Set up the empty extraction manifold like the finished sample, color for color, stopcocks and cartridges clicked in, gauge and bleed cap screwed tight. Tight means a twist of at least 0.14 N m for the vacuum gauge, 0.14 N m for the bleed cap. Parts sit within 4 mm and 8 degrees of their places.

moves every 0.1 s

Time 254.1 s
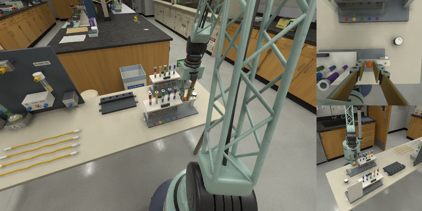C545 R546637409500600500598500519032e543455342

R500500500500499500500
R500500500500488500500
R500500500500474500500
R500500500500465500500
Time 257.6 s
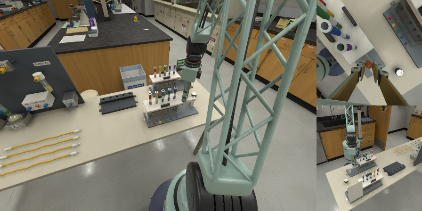C545 R546637409500600500547500588026e542455342

R500500499500533500500
R500500499500528501500
R500500499500525500500
R500500499500523500500
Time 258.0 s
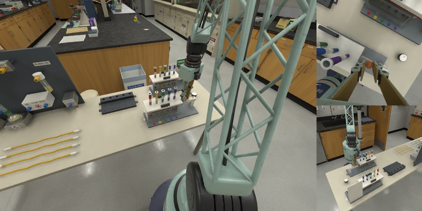C545 R546637409500600500580500560027e542455342

R500500499500523500500
R500500499499522500500
R499500499499522500500
R499500499500516500500
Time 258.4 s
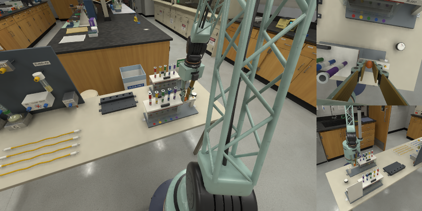C545 R546637409500600500595500531027e542455342

hold
hold
R500500500500500500500
hold
hold
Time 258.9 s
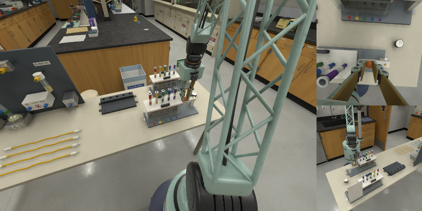C545 R546637409500600500596499526026e542455342

hold
hold
R500500500500500500510
R500500500500500500506
hold
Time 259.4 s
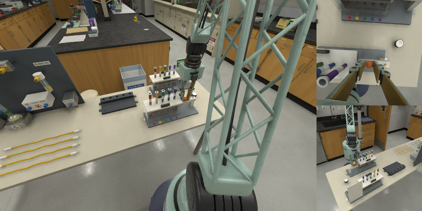C545 R546637409500600500596500526036e542455342

hold
hold
hold
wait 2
R500488500500501500500
